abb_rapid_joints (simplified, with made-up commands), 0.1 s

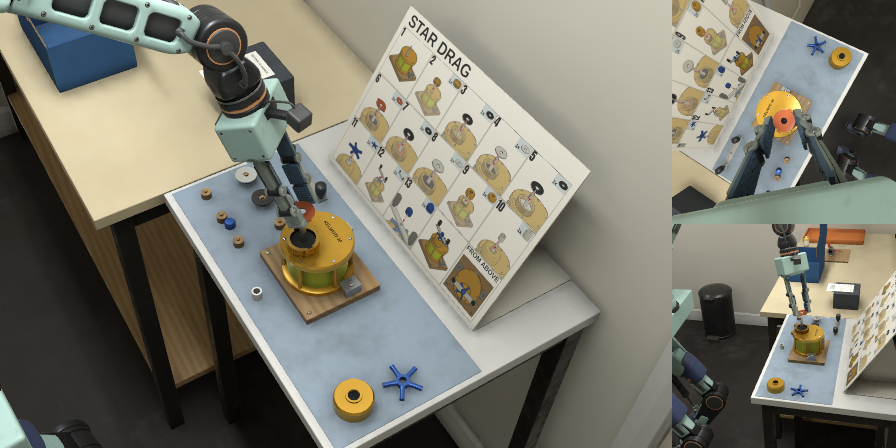R joints -51 32 -54 106 11 42 49, 549 2 958, 23 -28 -93, -79 -62 0, 35. Torso joints 310. Base. Camera 116 -679 1857, 38 52 -76, 81 -58 1
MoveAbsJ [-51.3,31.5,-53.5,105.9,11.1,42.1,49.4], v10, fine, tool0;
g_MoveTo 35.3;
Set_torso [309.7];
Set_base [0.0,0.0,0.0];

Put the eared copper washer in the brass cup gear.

MoveAbsJ [-51.1,31.8,-53.2,106.0,11.3,41.7,49.2], v20, fine, tool0;
g_MoveTo 31.3;
Set_base [0.0,-0.1,0.0];
